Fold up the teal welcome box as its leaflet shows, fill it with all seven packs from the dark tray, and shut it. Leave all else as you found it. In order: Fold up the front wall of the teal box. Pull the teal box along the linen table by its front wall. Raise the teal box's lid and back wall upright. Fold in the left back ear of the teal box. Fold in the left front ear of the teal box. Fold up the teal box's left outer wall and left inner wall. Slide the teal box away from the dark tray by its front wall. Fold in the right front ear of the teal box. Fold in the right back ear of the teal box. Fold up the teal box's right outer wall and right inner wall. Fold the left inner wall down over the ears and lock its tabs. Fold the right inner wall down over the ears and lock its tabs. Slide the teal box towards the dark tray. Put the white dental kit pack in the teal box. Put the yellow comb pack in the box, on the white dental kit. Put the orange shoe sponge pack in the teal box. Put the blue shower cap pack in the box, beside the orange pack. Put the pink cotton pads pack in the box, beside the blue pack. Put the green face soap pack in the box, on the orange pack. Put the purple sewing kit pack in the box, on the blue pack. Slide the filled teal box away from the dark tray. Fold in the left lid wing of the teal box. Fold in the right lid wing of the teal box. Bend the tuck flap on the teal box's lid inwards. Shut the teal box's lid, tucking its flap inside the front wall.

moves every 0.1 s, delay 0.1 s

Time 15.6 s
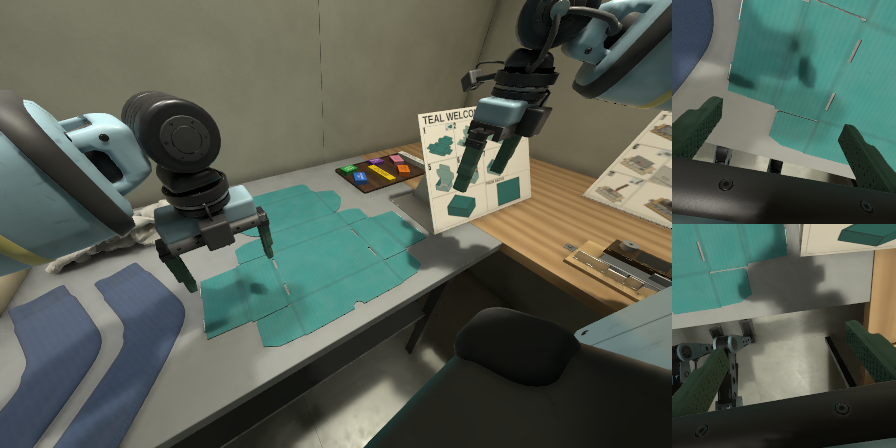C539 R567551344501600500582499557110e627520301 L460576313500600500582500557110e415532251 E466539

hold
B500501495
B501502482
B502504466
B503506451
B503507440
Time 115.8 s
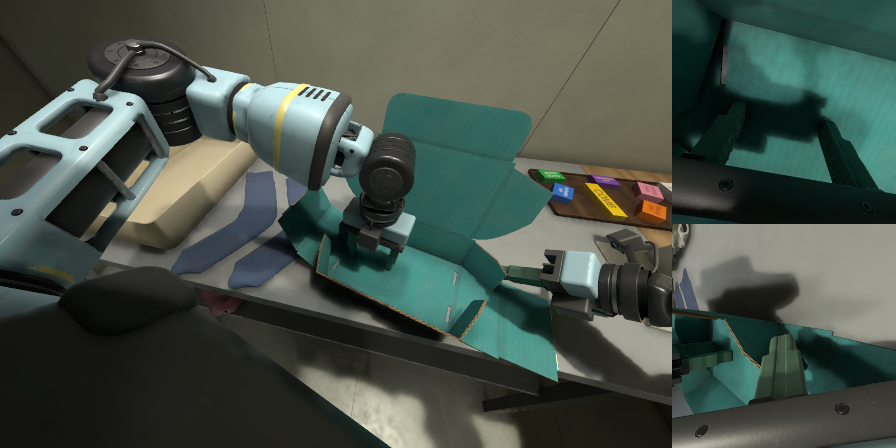C547 R571593305450565557575566491000e631549205 L520600318501600500588500453069e446527331 E530547

R468497507
R472500514e493494526
R475503519 L499513500
R482506519
R489506516
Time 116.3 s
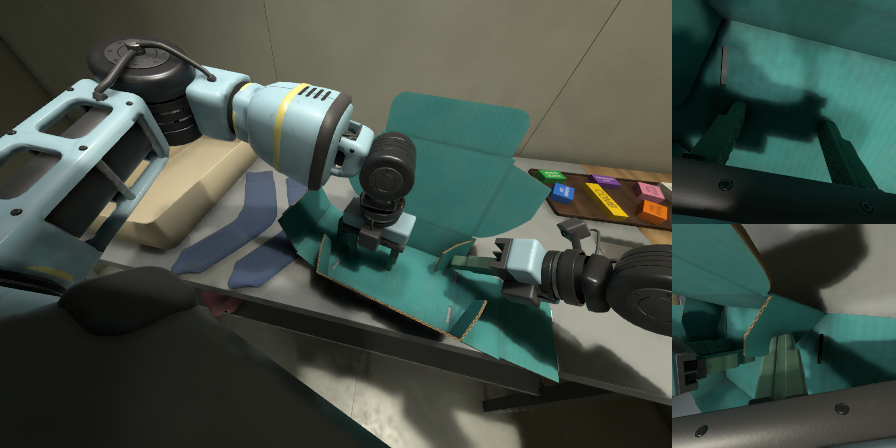C547 R557593312450566557575565491000e627547218 L520600318501600500588500453069e447527331 E530547

R495504511
R500502503
R508498492
R515496483
R525496480
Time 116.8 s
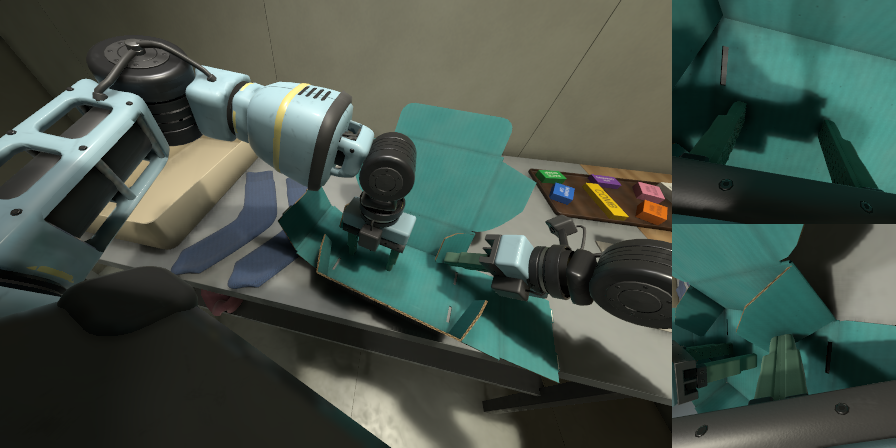C547 R558592310450565557575565491000e628547215 L520600318501600500588499453069e447527331 E530547

R532499479e511499464
R534499472e510499458
R532499464e509499451
R530499461498500498500e506498452
R526499465495501496500e503495461
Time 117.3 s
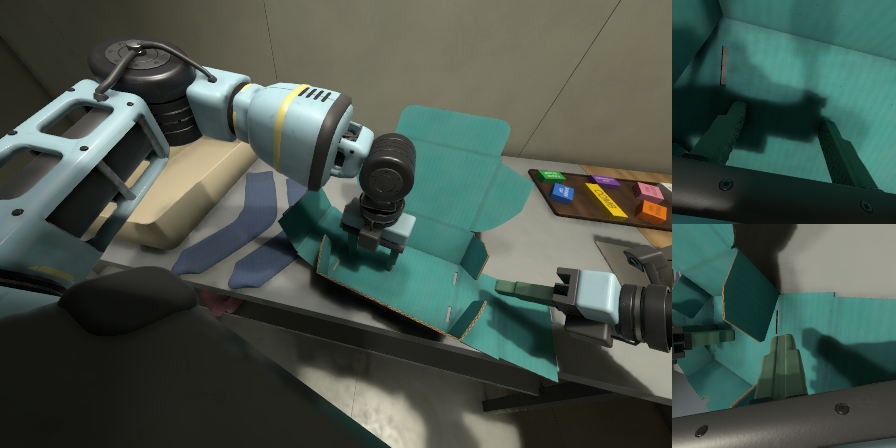C547 R575591293451566556576565490000e632547192 L520600318501600500588499453069e447527331 E530547

R521501475491502493500e500491482
R517504485486502490500
R514504493485503489500
R512505495484504488500
R512505496485503488500
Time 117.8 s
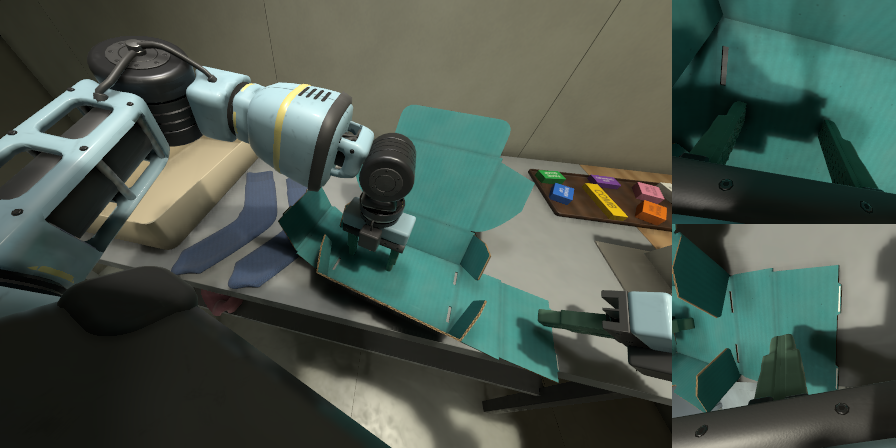C547 R584592284466585541584547473000e632542191 L520600318501600500588500453069e447527331 E530547

R513504496485503488500
R512504495485503488500
R512504495485503488500
R512505495485503488500e495486525
R513505495485504488500e493485524
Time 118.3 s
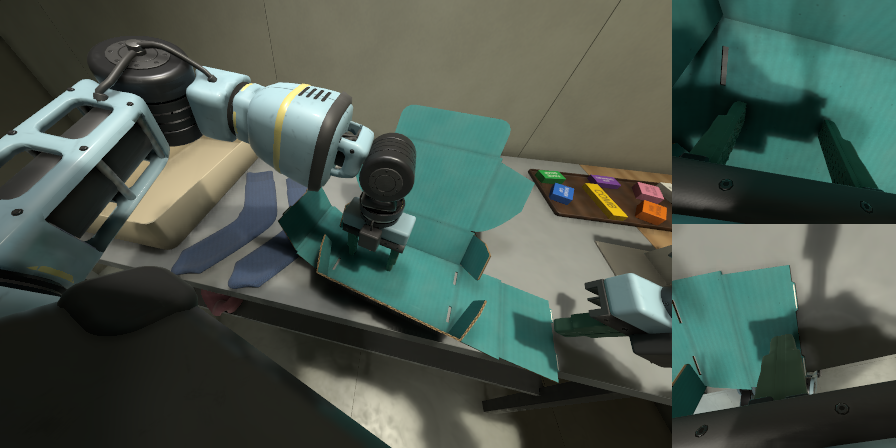C547 R590594281488598517589518459000e631536203 L520600318501600500588500453069e447527331 E530547

R512505495485504489500
R511505496486503490500
R507503498491501493500
R503501500
hold
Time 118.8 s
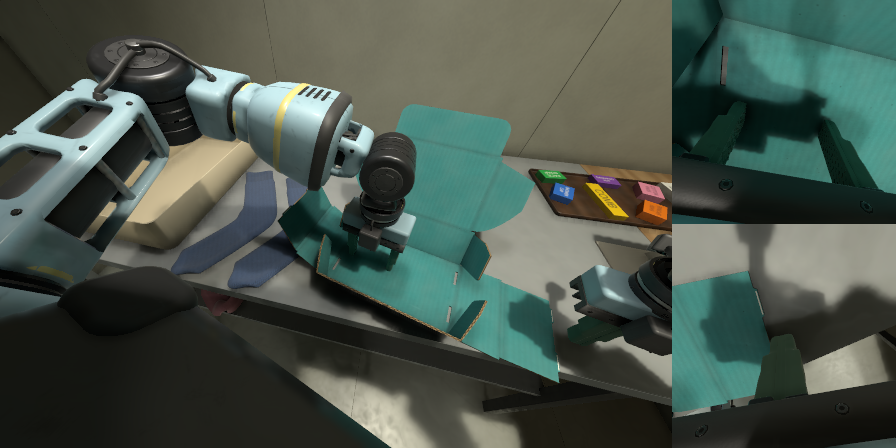C547 R595595278503600498589496454000e628531212 L520600318501600500588500453069e447527331 E530547

hold
hold
hold
R501501502
R501502502
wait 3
R500508502
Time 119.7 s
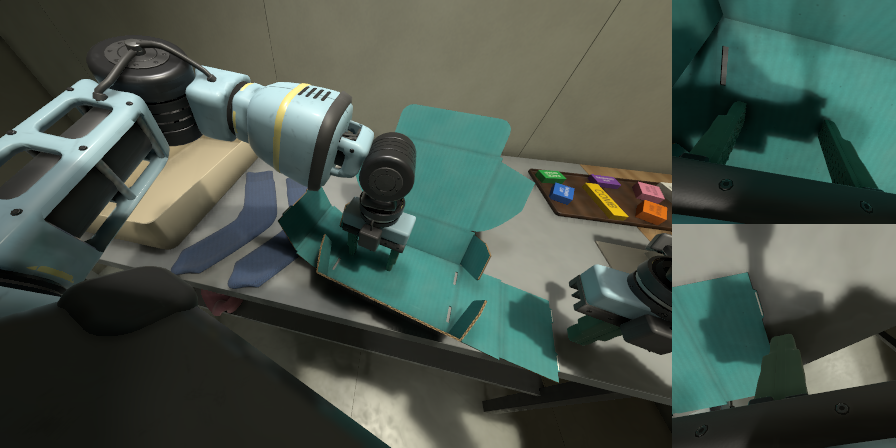C547 R595595279503600498589496454000e628532212 L520600318501600500588500453069e447527331 E530547

R499515502
R499517502
R499515502
R497510503
R494507504
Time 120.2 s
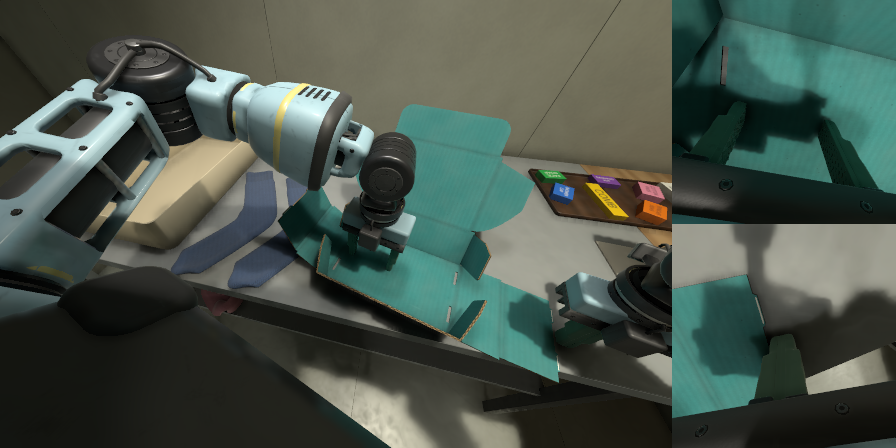C547 R594601279503600498589496454000e628534213 L520600318501600500588500453069e447527331 E530547

R492507505
R490507506
R492506505
R493505504
R493503504
